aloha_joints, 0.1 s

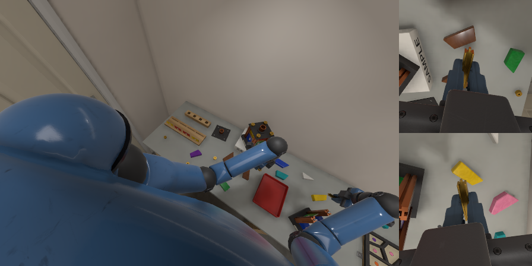R joints 35 19 91 7 -96 -115, 524 -489 170, 26 -5 -96, 95 -15 27, 11. L joints -39 26 87 0 -113 -71, 473 -94 195, -1 -1 -100, -94 35 0, 11. Torso joints 777. Base. Camera 103 49 890, 47 28 -84, 51 -86 0
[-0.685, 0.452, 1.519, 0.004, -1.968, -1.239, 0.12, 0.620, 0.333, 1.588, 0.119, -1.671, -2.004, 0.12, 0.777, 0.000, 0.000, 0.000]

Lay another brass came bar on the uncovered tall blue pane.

[-0.692, 0.451, 1.525, -0.002, -1.972, -1.234, 0.00, 0.627, 0.330, 1.594, 0.125, -1.673, -2.009, 0.00, 0.777, -0.015, -0.025, -0.060]
